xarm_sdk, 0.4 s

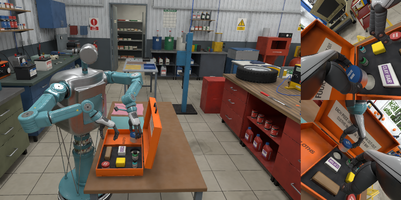R 478 -237 956, 1 0 -100, 86 50 1, 51, tips 15 14 124, 21 79 126, 4 80 126. L 568 -108 938, -1 0 -100, -88 48 1, 50, tips 17 -14 124, 21 -80 125, 4 -80 126. Base. Camera 1187 -1076 1580, -44 83 -34, 88 48 3
right.set_servo_cartesian([477.6, -237.0, 956.0, 179.5, 0.1, 120.1])
right.set_gripper_position(448)
right.move_thumb(14.9, 14.0, 124.4)
right.move_index(21.1, 79.3, 125.5)
right.move_middle(4.3, 79.9, 125.5)
left.set_servo_cartesian([568.1, -107.5, 938.1, 179.6, -0.2, -118.4])
left.set_gripper_position(447)
left.move_thumb(16.8, -14.4, 124.5)
left.move_index(20.8, -79.7, 125.2)
left.move_middle(4.1, -80.0, 125.8)
base.move(0.0, 0.0, 0.0)

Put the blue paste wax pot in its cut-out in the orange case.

right.set_servo_cartesian([475.9, -240.1, 956.8, 179.7, 0.1, 120.3])
right.set_gripper_position(450)
right.move_thumb(14.8, 14.1, 124.4)
right.move_index(21.0, 79.4, 125.5)
left.set_servo_cartesian([575.4, -113.2, 882.9, 180.2, 0.0, -118.4])
left.set_gripper_position(314)
left.move_thumb(16.7, -39.4, 119.5)
left.move_index(20.3, -64.1, 123.3)
left.move_middle(4.7, -71.3, 124.3)
base.move(-0.1, 0.2, 0.0)
